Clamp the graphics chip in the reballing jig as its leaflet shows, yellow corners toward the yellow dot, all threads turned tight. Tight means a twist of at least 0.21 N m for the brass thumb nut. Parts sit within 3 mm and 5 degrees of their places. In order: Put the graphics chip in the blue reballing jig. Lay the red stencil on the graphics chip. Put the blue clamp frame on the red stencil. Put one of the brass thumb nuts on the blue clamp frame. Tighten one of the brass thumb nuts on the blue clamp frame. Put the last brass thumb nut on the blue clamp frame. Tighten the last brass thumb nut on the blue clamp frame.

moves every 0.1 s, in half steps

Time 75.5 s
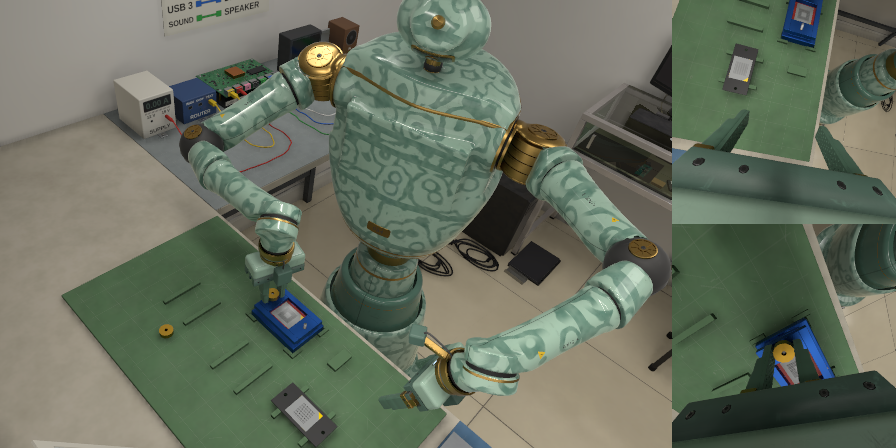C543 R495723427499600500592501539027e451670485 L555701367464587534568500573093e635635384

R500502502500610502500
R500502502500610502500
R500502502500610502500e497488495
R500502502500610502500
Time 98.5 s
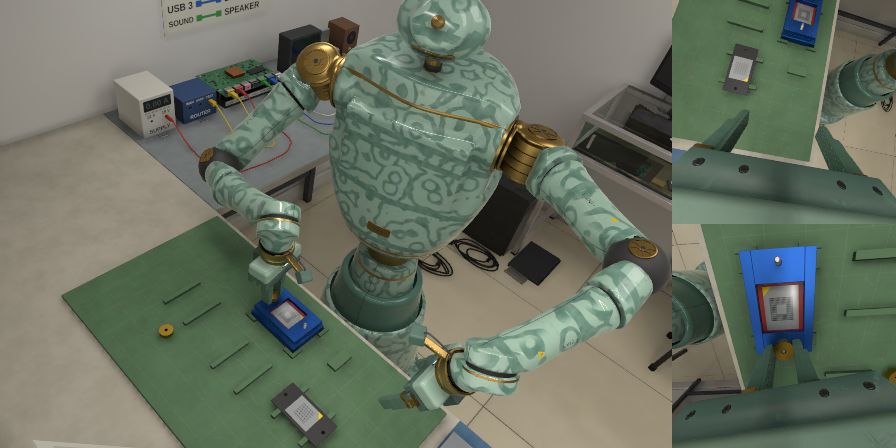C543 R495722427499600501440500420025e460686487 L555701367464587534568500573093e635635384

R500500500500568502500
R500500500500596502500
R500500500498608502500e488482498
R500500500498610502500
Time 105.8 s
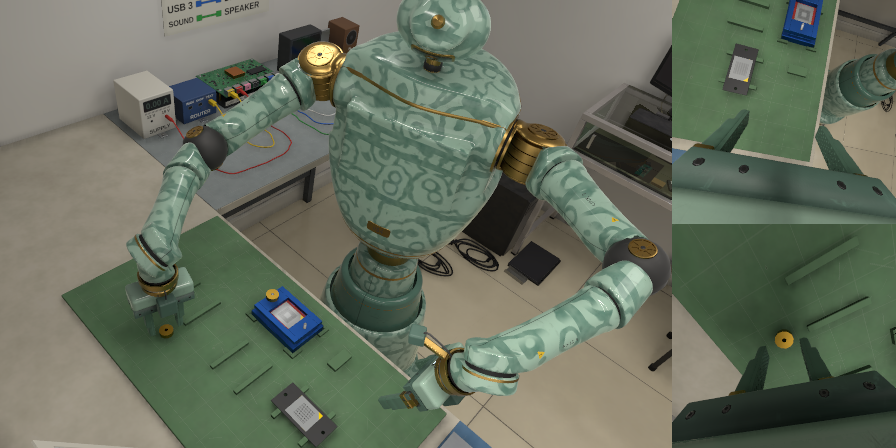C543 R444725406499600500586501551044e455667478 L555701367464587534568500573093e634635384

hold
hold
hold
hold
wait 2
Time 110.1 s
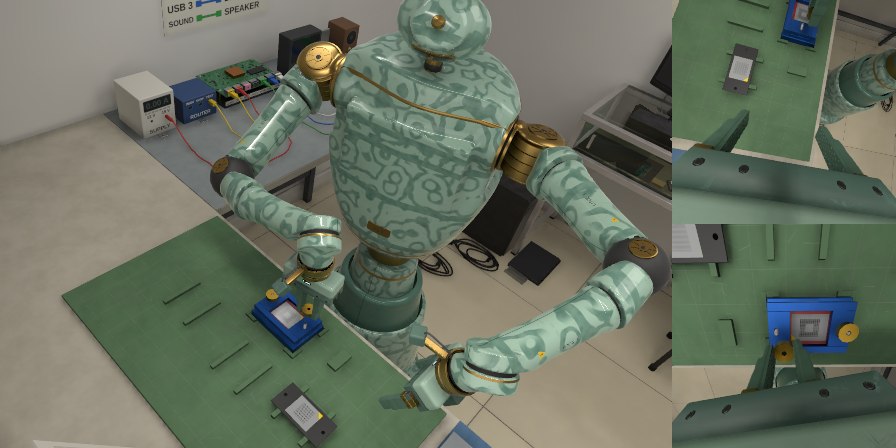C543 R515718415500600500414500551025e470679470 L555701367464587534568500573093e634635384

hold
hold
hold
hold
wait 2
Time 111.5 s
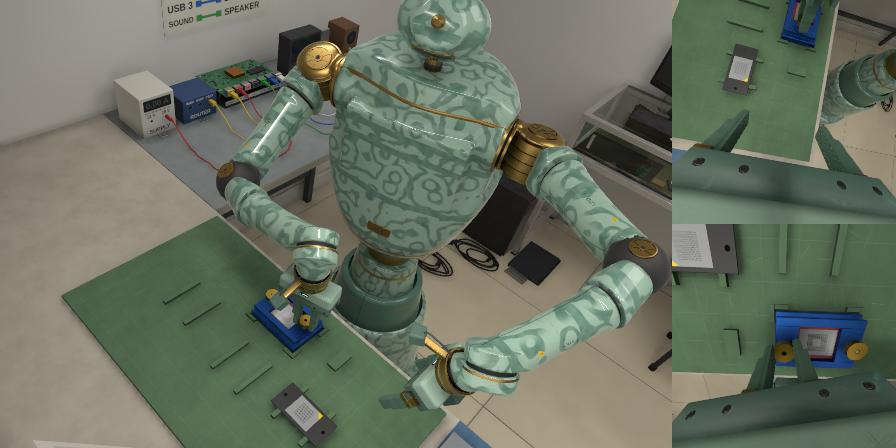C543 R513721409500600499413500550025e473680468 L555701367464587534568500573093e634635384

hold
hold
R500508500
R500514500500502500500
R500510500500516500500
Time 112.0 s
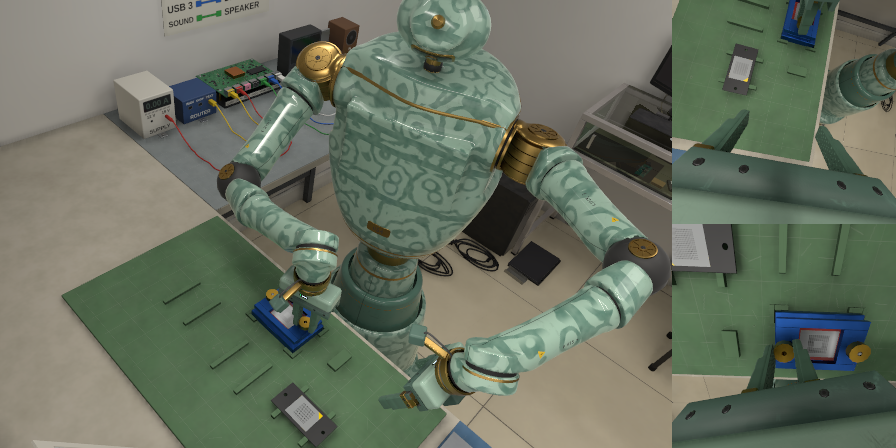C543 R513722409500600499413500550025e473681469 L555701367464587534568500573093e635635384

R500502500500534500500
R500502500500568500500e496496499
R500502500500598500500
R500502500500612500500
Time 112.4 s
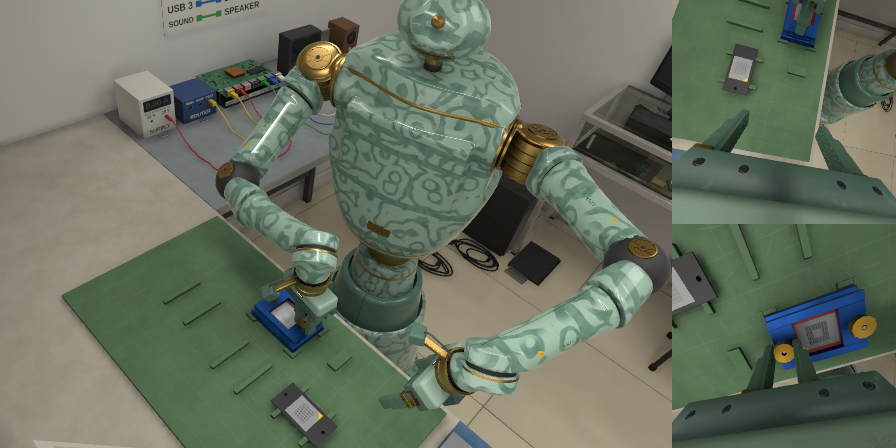C543 R513722409499600499446500584025e472679468 L555701367464587534568500573093e634635384

R500502500500616500500e492488497
R500502500500616500500
R500502500500616500500
R500502498500616500500e494486497
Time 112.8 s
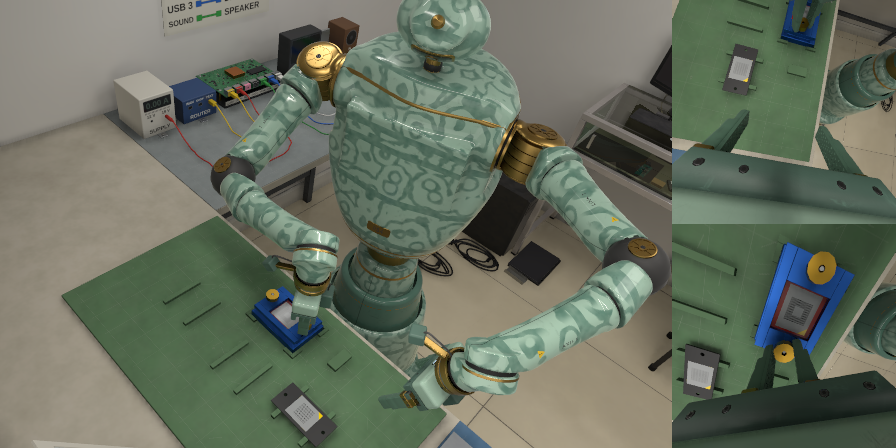C543 R513722410499600499529501596025e470676467 L555700367464587534568500573093e634635384

R500502498500616500500
R500502498500616500500
R500502498500614500500e493488495
R500502498500616500500
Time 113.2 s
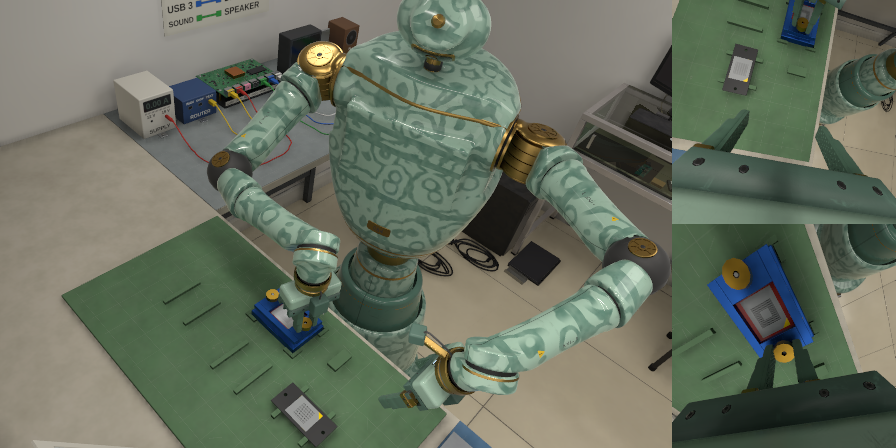C543 R513722410499600500592501540025e469672467 L555701367464587534568500573093e634635384

R500502498500616500500
R498502498500616500500
R498502498500616500500e496488497
R498502498500614500500
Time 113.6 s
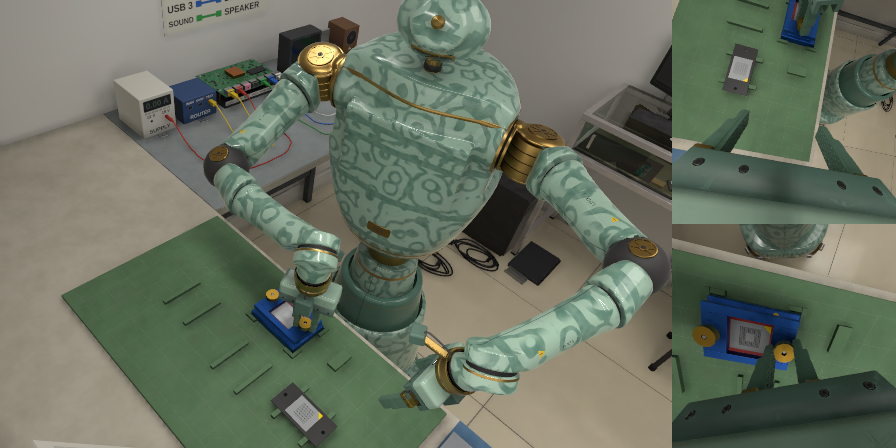C543 R513722410499600500590501456025e467669465 L556700367464587534568500573093e635635384

R498502498498616500500 L500500500
R498502498500616500500
R498502498500608500500e496488497
R498502500500568500500
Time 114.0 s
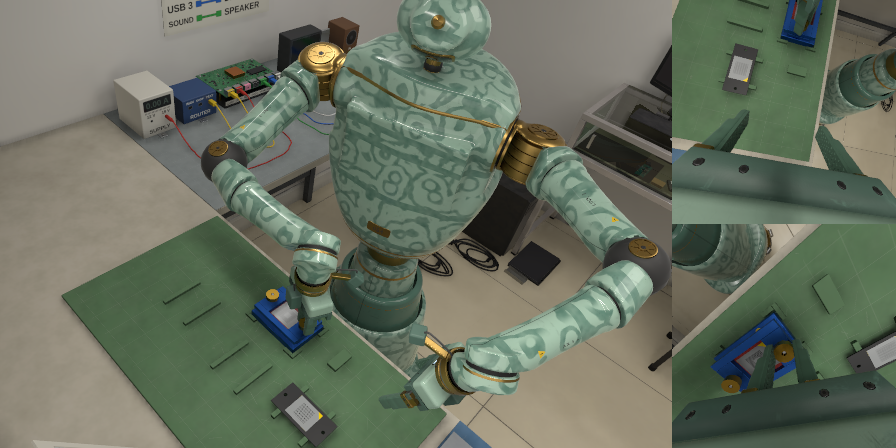C543 R513722410499600500528500404025e466665464 L556701367464587534568500573093e635635384

R496502499500526500500
hold
hold
R498500500500484500512
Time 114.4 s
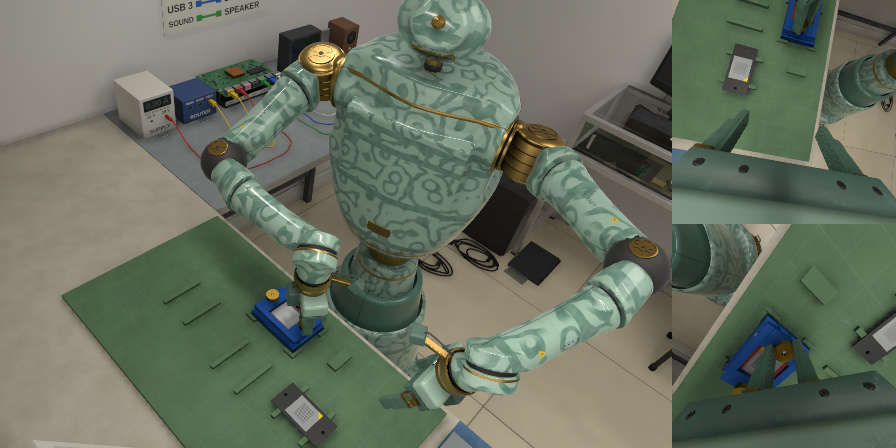C543 R513722410500600500517500401025e466665464 L556701367463587534568500573093e635635384

R498496502500464500500
R498496502500432500500
R500498502500404500500
R502498500500392500500e507520505
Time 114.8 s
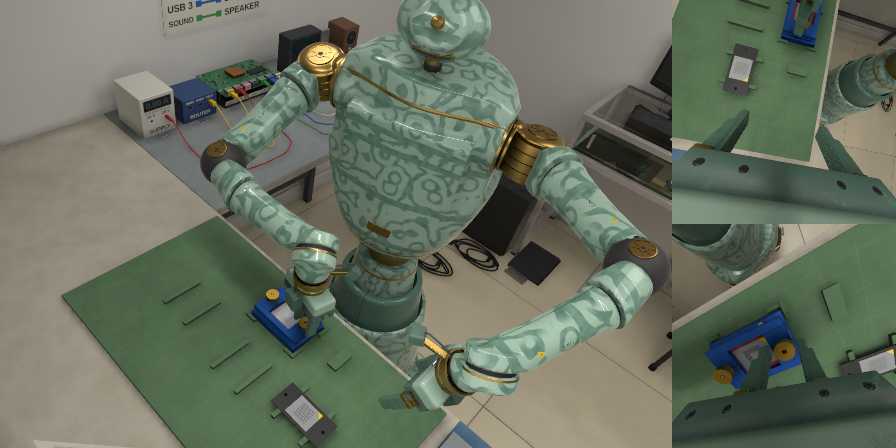C543 R513722410499600500561500421037e466666465 L555701367464587534568500573093e635635384

R500498500500388500500
R500500502500388500500
R500500500500388502500
R500500500498388502500e507520505
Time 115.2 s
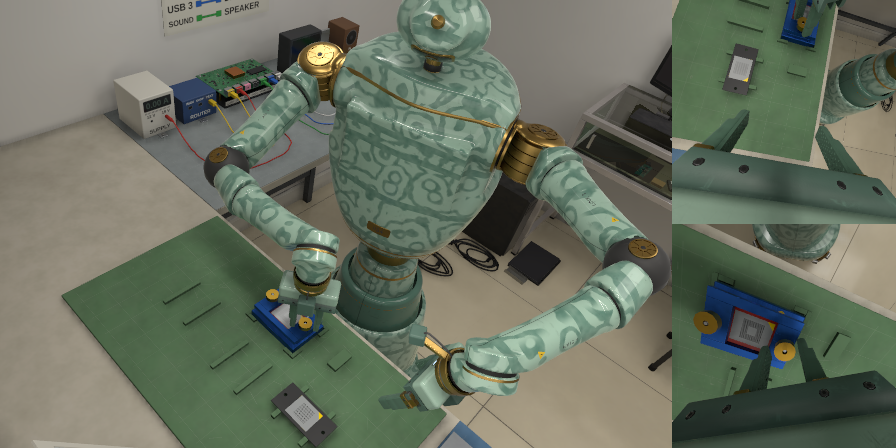C543 R513722410499600500600501493037e468670466 L555701367464587534568500573093e635635384

R500500500500388500500
R502500502500388500500
R502498500500388500500e509520506
R500498500500388500500
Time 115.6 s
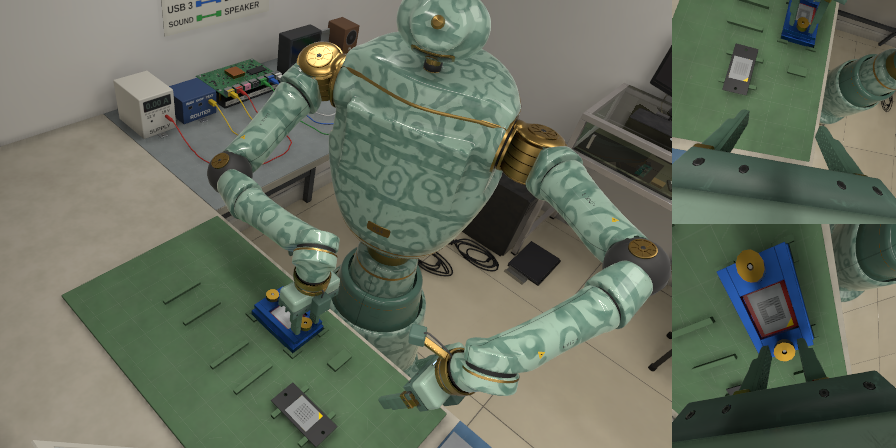C543 R513722410499600500571501570037e469674467 L555701367464587534568500573093e635635384

R500500500500388500500
R500500502500388502500
R500498502498388502500e509518506
R502498500498390500500
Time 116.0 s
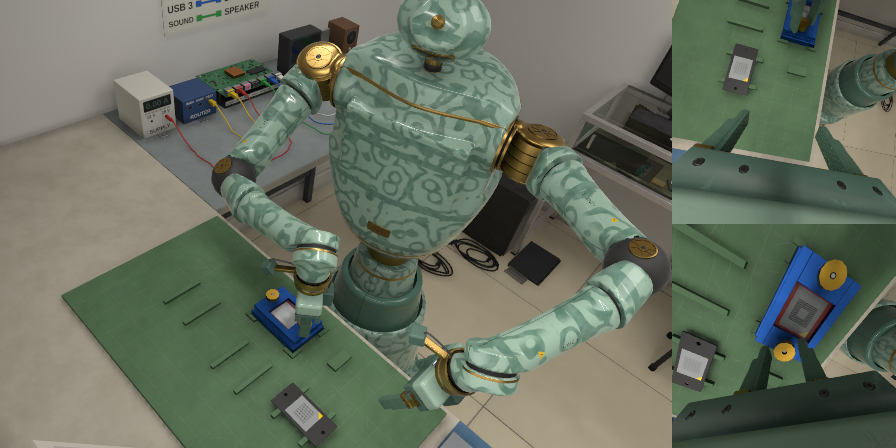C543 R513722410499600499494501600037e471678468 L555701367464587534568500573093e635635384

R502500500500390500500
R500500500500388502500e513518504
R500500500500388500500
R500498502500388500500
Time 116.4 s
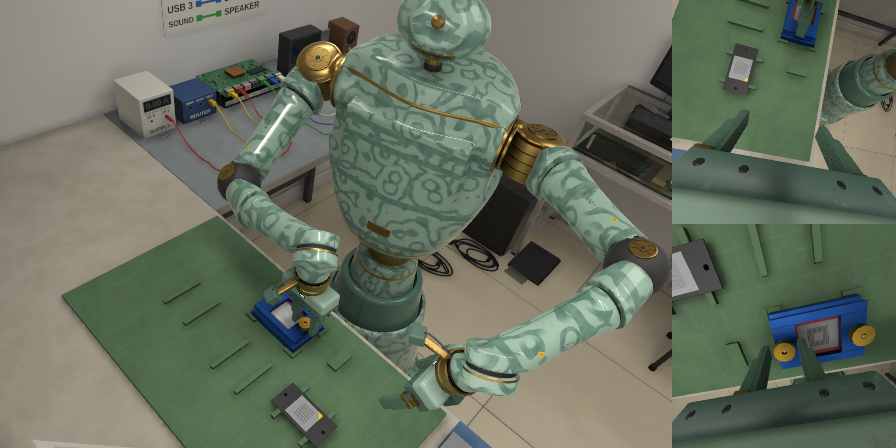C543 R513722409499600500421500562037e474681469 L555701367464587534568500573093e635635384

R500498502498390500500e511518506
R500500500498388500500
R502500500500388500500
R502498500500388502500e516516503
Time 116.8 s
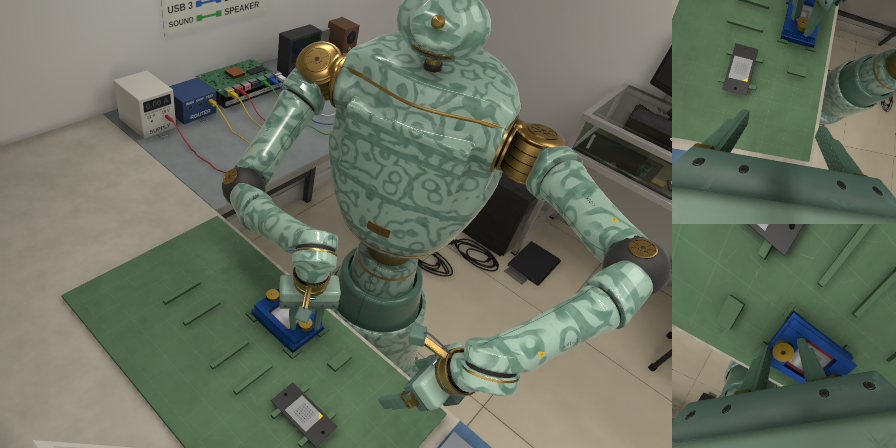C543 R513722409500600500402500482037e476684470 L555701367464587534568500573093e635635384

R500500502498390502500
R500500502500390500500
R500500500500396500500e518514503
R500498500500434500500
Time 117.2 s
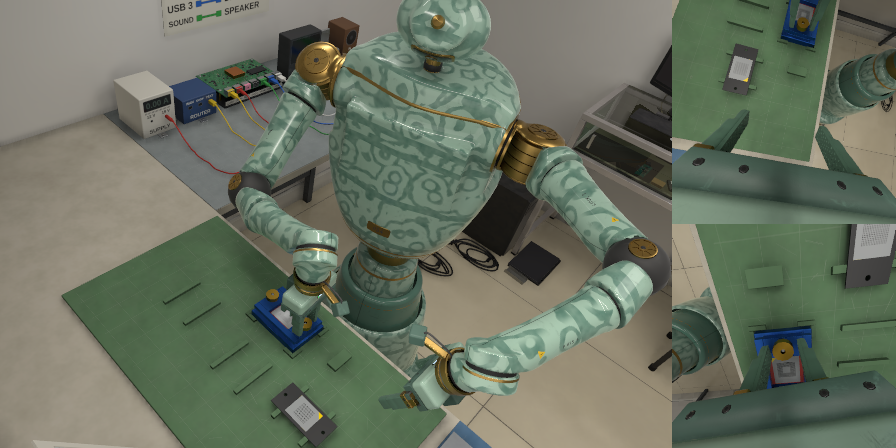C543 R513722409500600500446499416037e479688471 L555701367464587534568500573093e635635384

hold
hold
hold
R500500500500516500463
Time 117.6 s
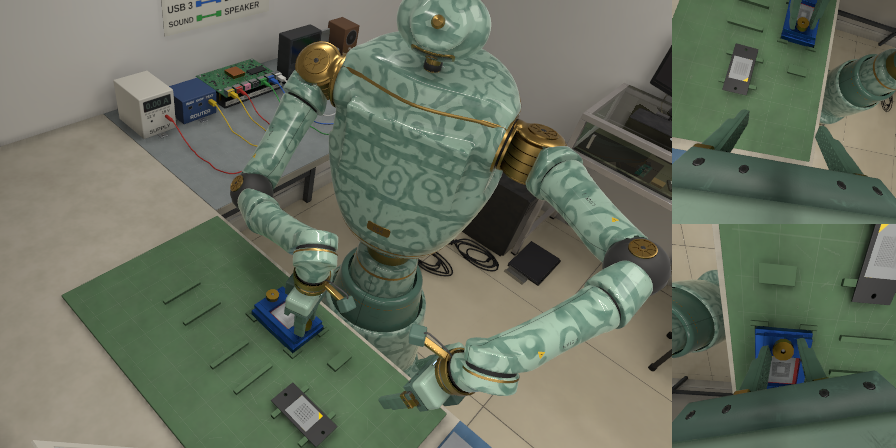C543 R513722410500600500455500411037e480688471 L555701367464587534568500573093e635635384

R500500500500536500500
R500500500500568500500
R498498500500596500500e488490498
R498498500500610502500
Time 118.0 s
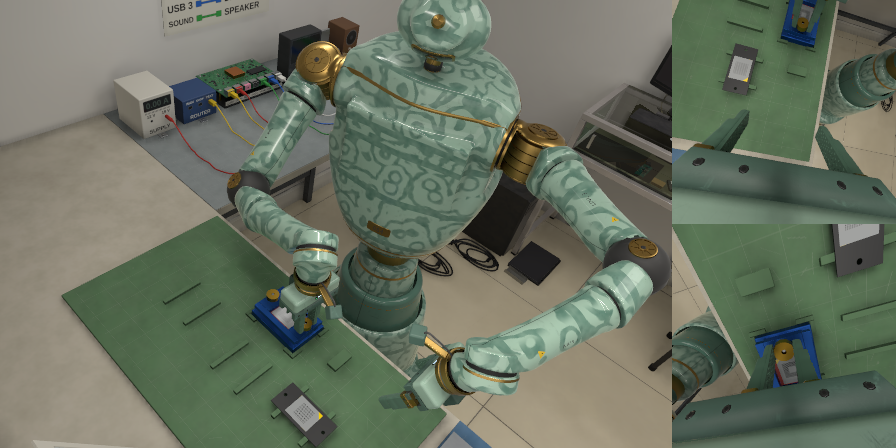C543 R513722410500600500419500441025e478686470 L555701367464587534568500573093e635635384

R498500500500612502500
R498500500500614500500e487486496
R498500500500614500500
R498500500500612500500
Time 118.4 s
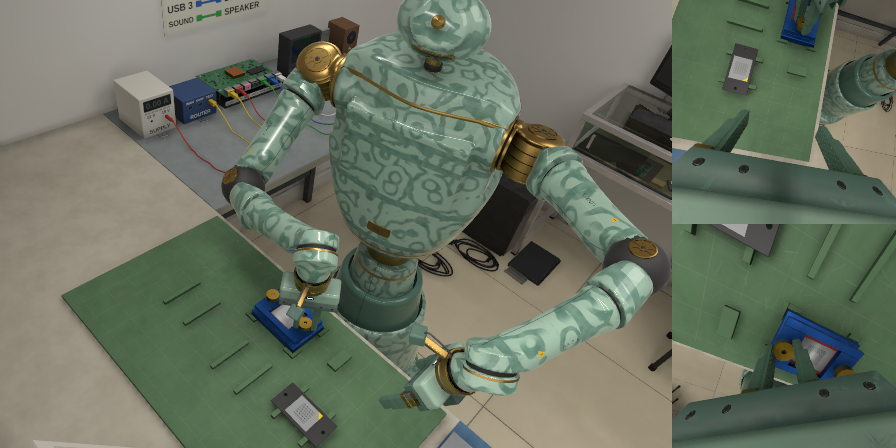C543 R513722410499600500402500522025e475683469 L556701367464587534568500573093e635635384

R498500500500612500500e489486496
R498500500500612500500
R498500500500612500500
R498500500500612500500e490486496
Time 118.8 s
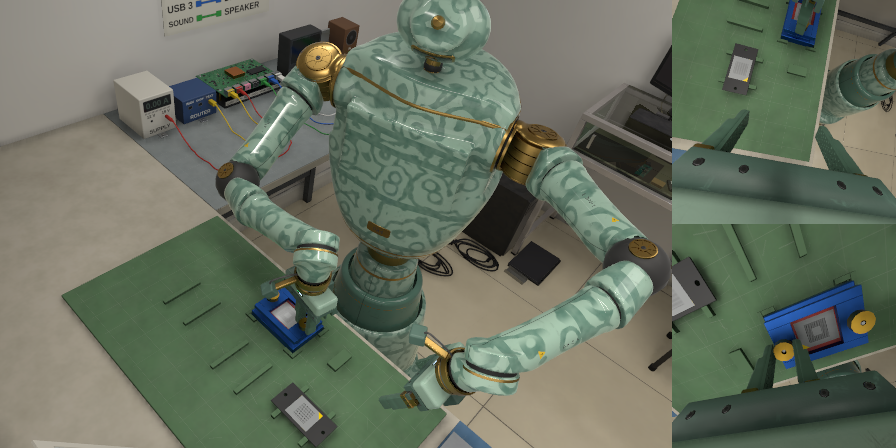C543 R513722410499600499451500587025e472679468 L556701367464587534568500573093e635635384

R500500500500612500500
R500500500500612500500
R498500500500612500500e492484497
R498500500500612500500
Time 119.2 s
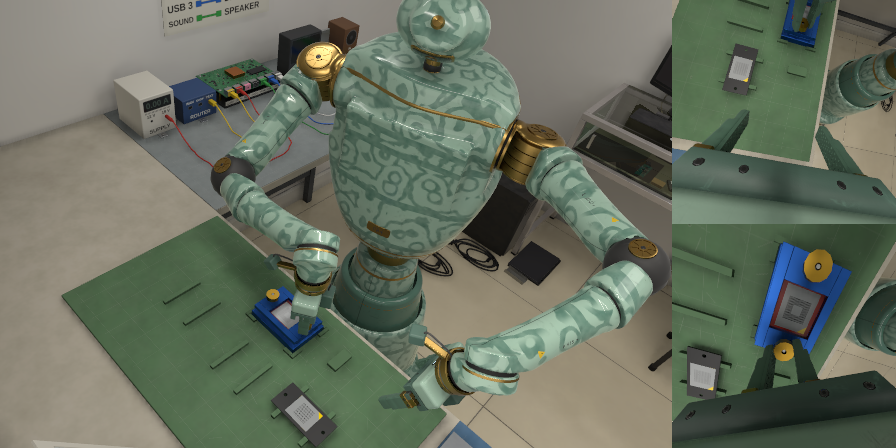C543 R513722410499600499532501595025e470676467 L555701367464587534568500573093e635635384

R498500502500612500500
R498500502500612500500e492486497
R500500500500610500500
R500500500500610500500
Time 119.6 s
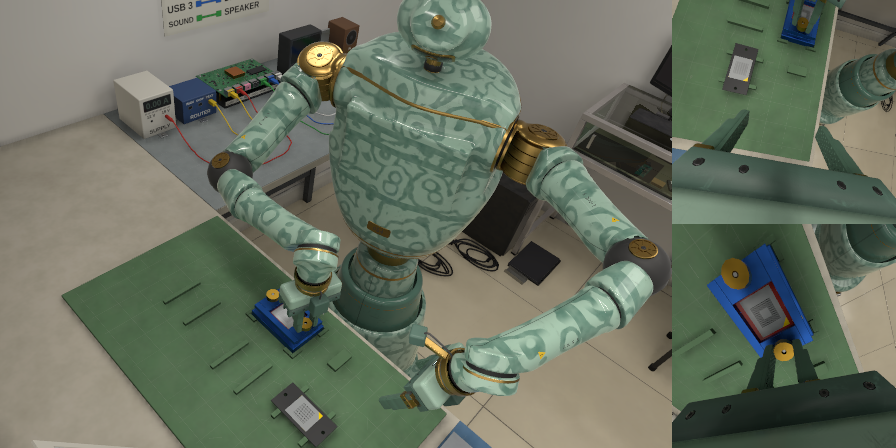C543 R513722410499600499592501539025e469672466 L556701367464587534568500573093e635635384

R500500500500610500500
R498500502500612500500e494488497
R498500502500612500500
R498500502500610500500
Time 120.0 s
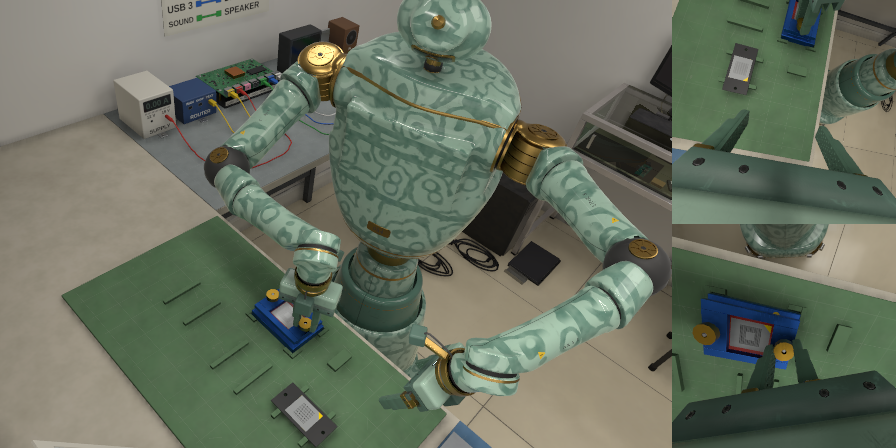C543 R513722410499600500590501457025e467669466 L556701367464587534568500573093e635635384

R498500502500610500500
R498500502500612500500e494486497
R498500502500604500500
R498500502500566500500
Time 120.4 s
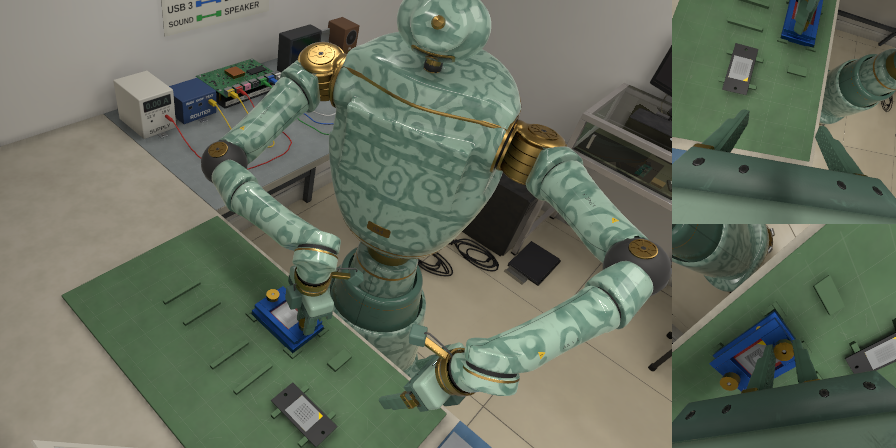C543 R513722409499600500531500405025e466665464 L556701367464587534568500573093e635635384

hold
hold
hold
R498500502500484500512
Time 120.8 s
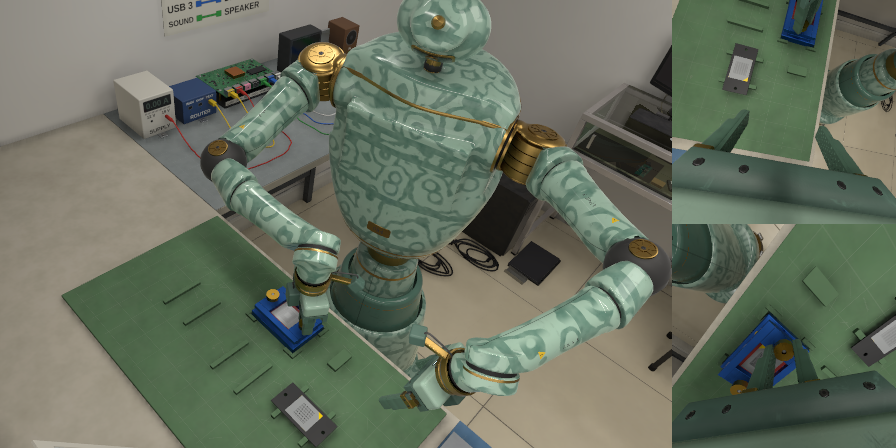C543 R513722409499600500521500402025e466664464 L556701367464587534568500573093e635635384

R498498502500464500500
R500498502500430500500
R502498500500402500500
R502500500500390500500e507522507
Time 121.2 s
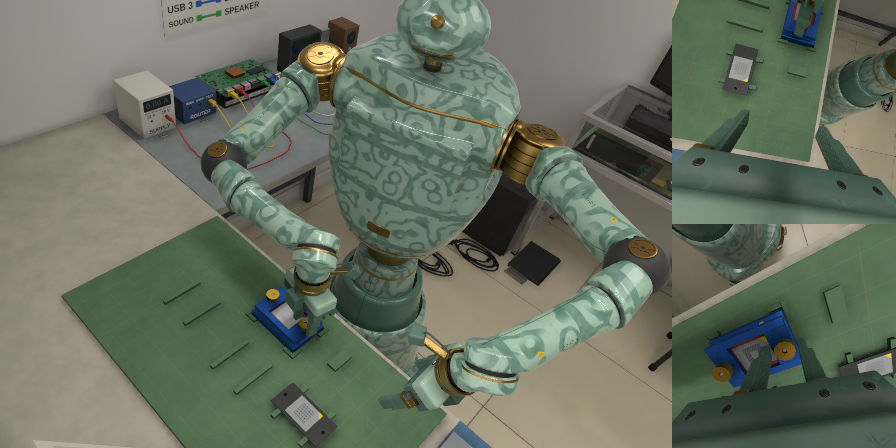C543 R513722410499600500564501423037e466666465 L555701367464587534568500573093e635635384

R500500500500388500500
R500500502500388500500
R500500502500388500500
R500498500500388500500e507522505
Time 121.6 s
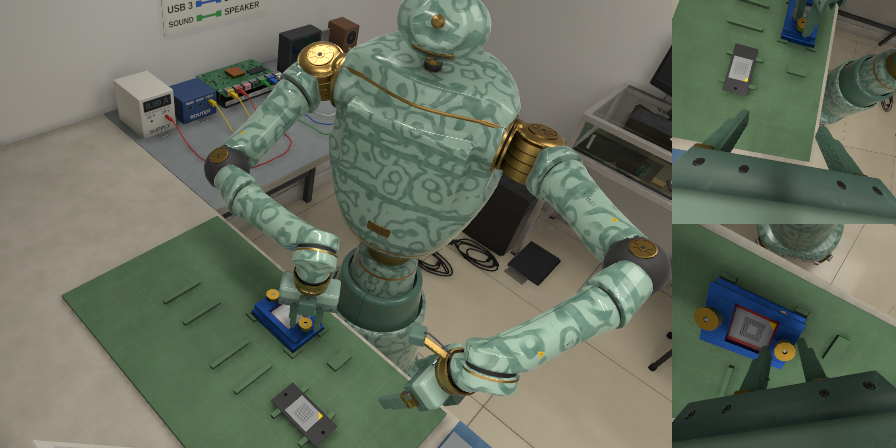C543 R513722410499600500600501498037e468670466 L555701367464587534568500573093e635635384

R500498500500388500500
R502500500500388500500
R502500500498388500500
R502500502498388500500e509520506
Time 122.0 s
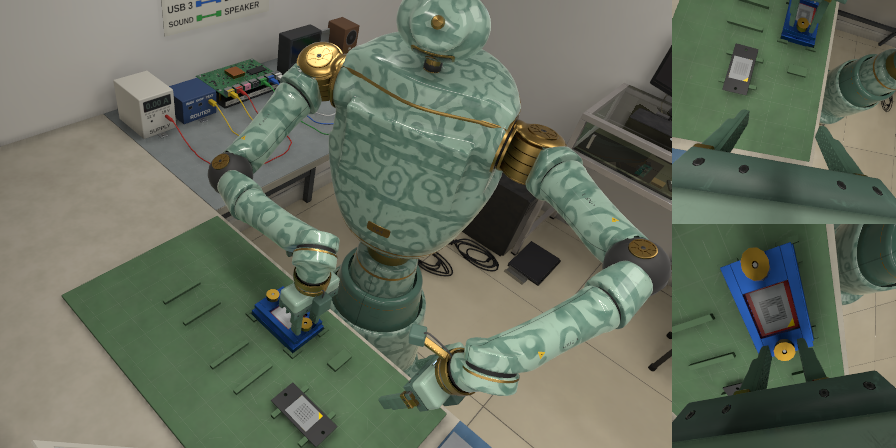C543 R513722409500600500568501573037e469674467 L555701367464587534568500573093e635635384

R500498500500388502500
R500498500500388502500
R500498500500388500500e511518506
R500500502500388500500
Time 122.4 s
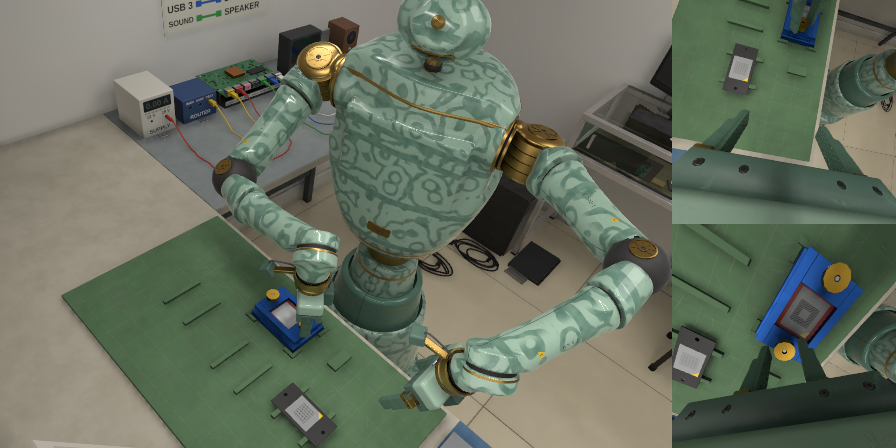C543 R513722409500600500490500599037e471678468 L555701367464587534568500573093e635635384

R500500502498388500500
R500500500498388500500
R500498500500388502500e514518502
R502500500500388502500
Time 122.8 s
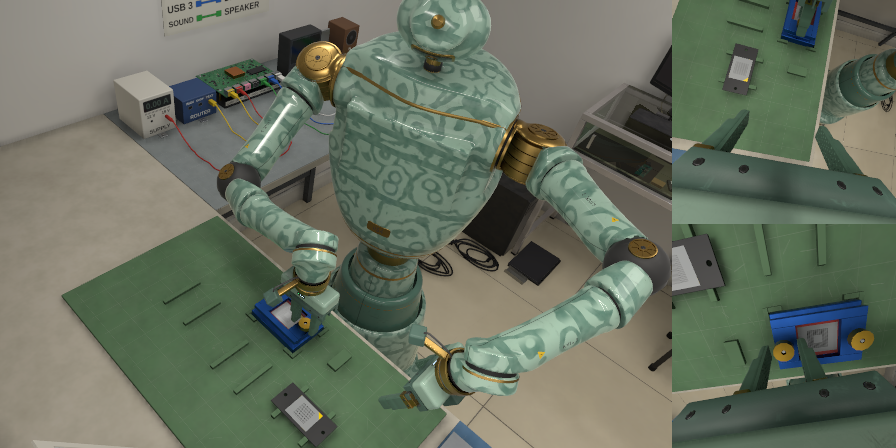C543 R513722410499600500418500558037e474681469 L555701367464587534568500573093e635635384

R502500500498388500500
R500500502500388500500
R500498502500388500500e515516505
R500498500500388500500
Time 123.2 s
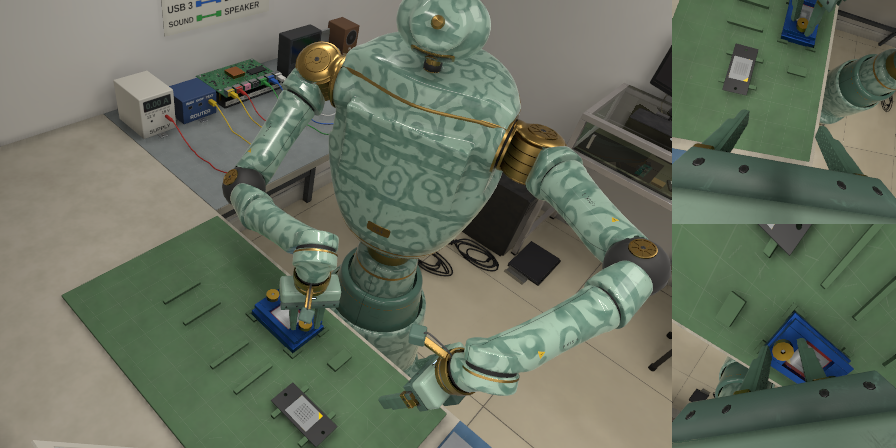C543 R513722410500600500403500476037e477685470 L555701367464587534568500573093e635635384

R500500500498390500500
R500500500498388500500e517518505
R502500502500396502500
R502498502500436502500
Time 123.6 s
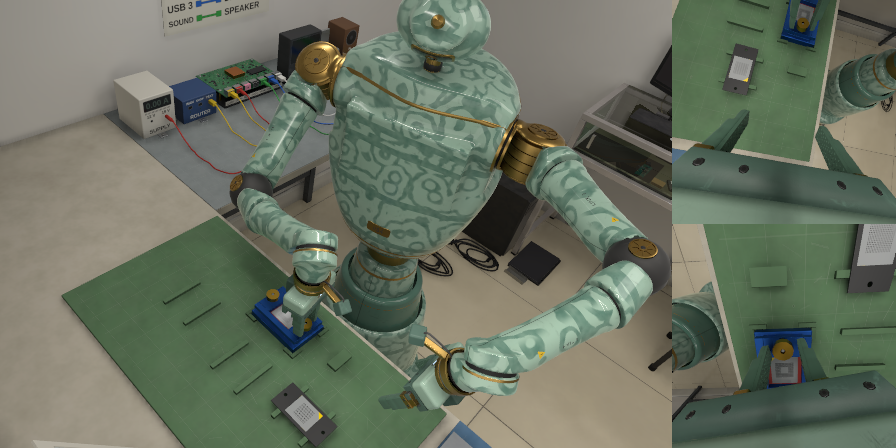C543 R513722410499600500451499413037e480688471 L555701367464587534568500573093e635635384

R500498500500478500500
hold
R500500500500500500500
hold
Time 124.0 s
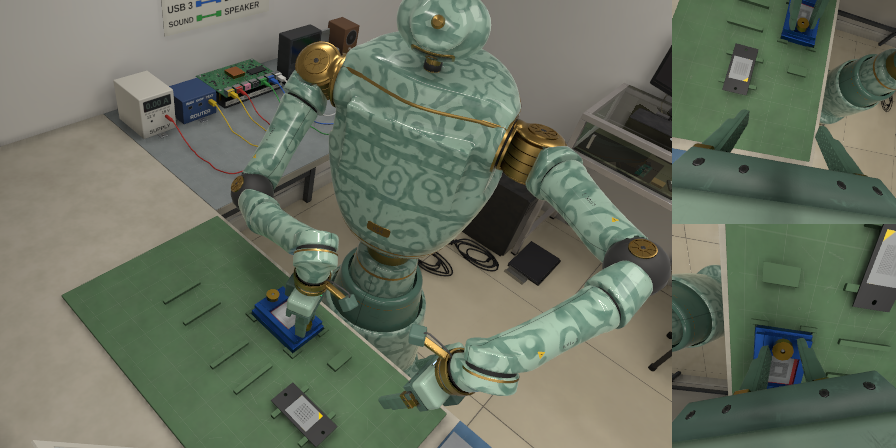C543 R513722409499600500460500408037e480688471 L555701367464587534568500573093e635635384

R500500502500504500463
R500498502500516500500
R500498502500534500500
R500498498500568500500e494494499
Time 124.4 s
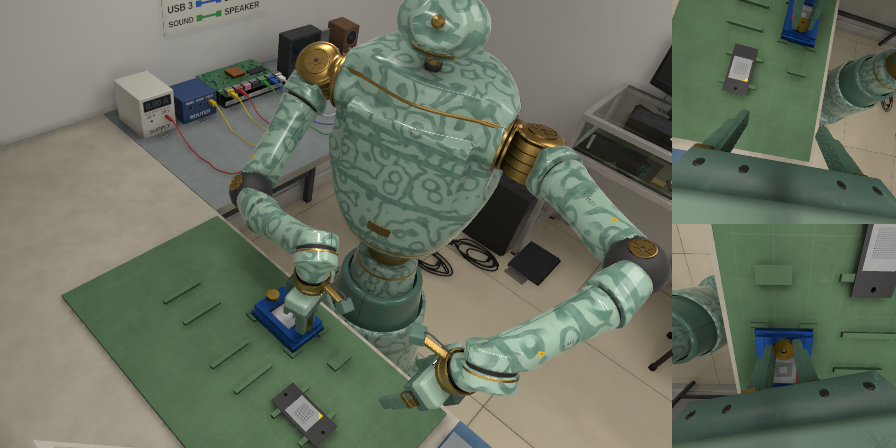C543 R513722410499600500443500418025e479688471 L555701367464587534568500573093e635635384

R500498500500598500500
R500498500500610500500
R500498500500612500500e487486496
R498498500500614500500
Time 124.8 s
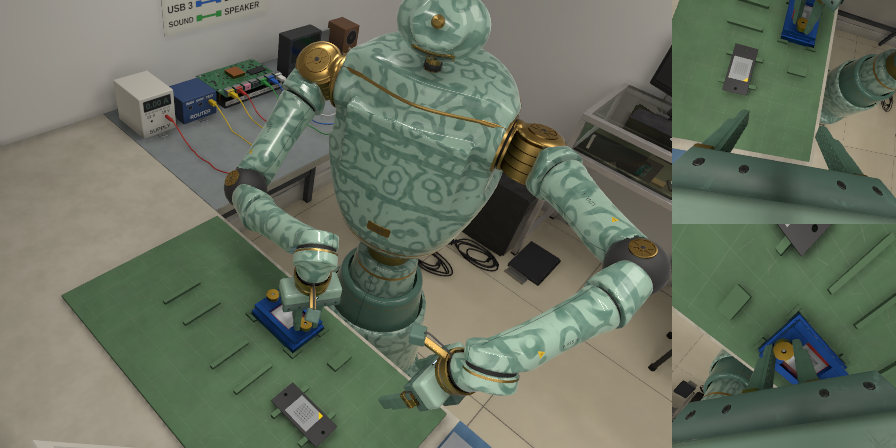C543 R513722410500600500401499486025e477685470 L555701367464587534568500573093e635635384

R498498500500612500500
R498498500500612500500e489486496
R498498500500612500500
R498498500500612500500
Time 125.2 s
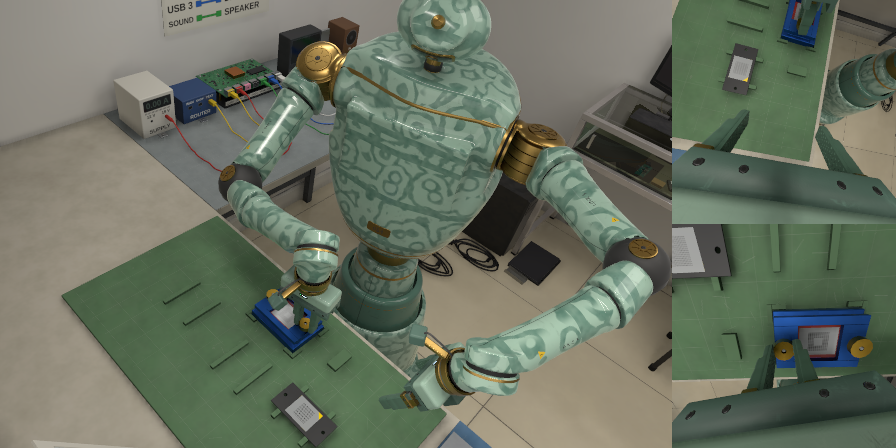C543 R513722410499600500423500564025e474682469 L556701367464587534568500573093e635635384

R498498500500612500500e489484496
R498498500500614500500
R498498500500612500500
R498498500500612500500e490484496
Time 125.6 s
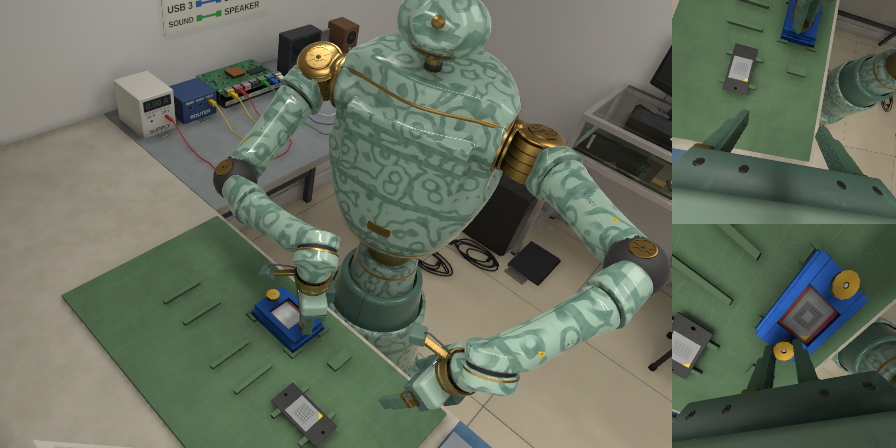C543 R513722410499600499498501600025e471678468 L555701367464587534568500573093e635635384

R498498500500612500500
R498498502500614500500
R498500502500614500500e490484496
R498500502500612500500
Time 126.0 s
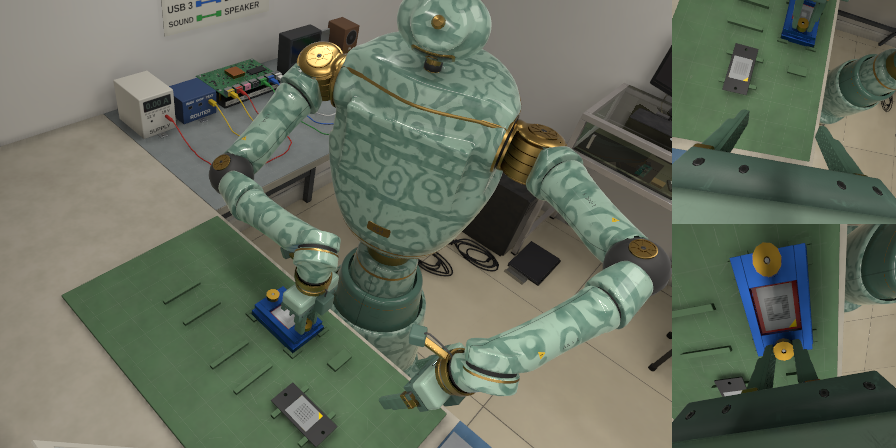C543 R513722409499600499574501567025e470674467 L556701367464587534568500573093e635635384

R498500502500612500500
R498500502500612500500e492486497
R498500502500614500500
R498500502500612500500
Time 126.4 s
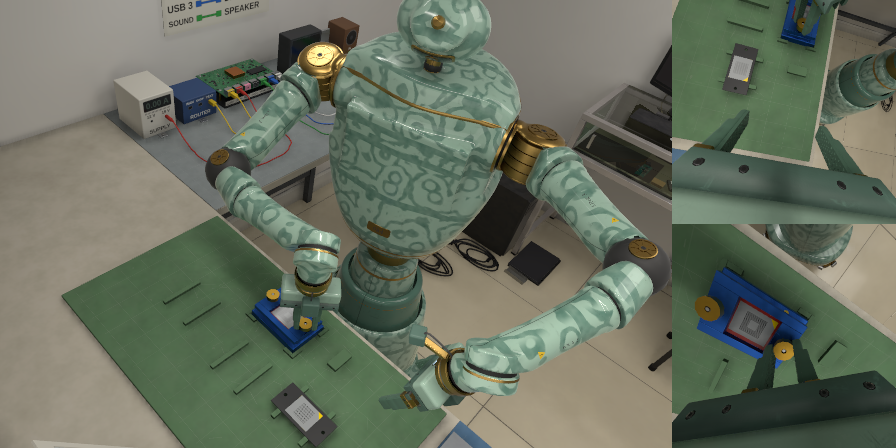C543 R513722409499600499599501489025e468671466 L555701367464587534568500573093e635635384

R500500502500612500500
R500500502500612500500e494486499
R500500502500612500500
R500500502500612500500
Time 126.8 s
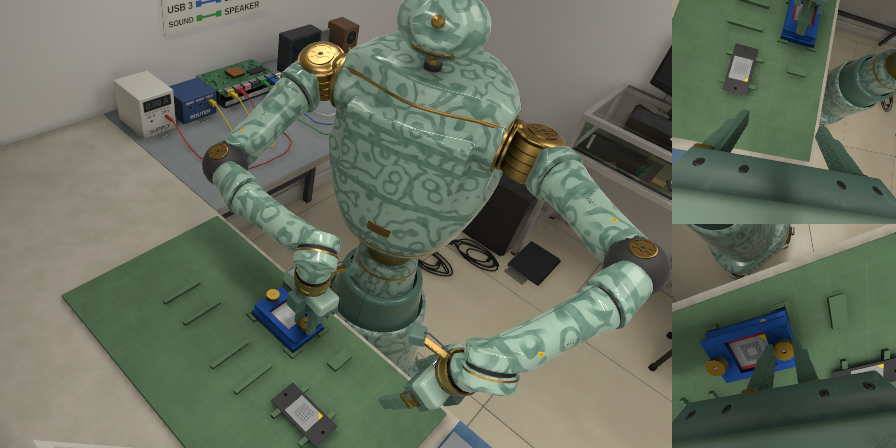C543 R513722409499600500557500418025e467667465 L555701367464587534568500573093e635635384

R500500502500604500500
R500500502500566500500
hold
hold
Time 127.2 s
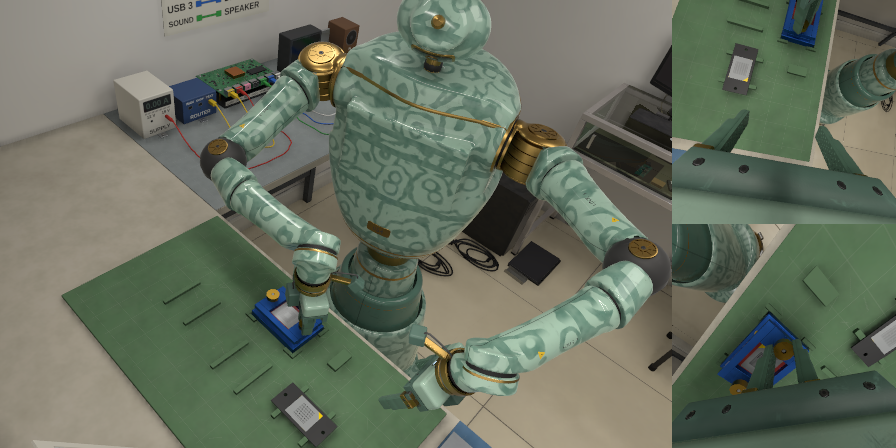C543 R513722409499600500521500402025e466664464 L555701367464587534568500573093e635635384

hold
R500498502500484500512e501510504
R500498502500464500500
R500498502500432500500
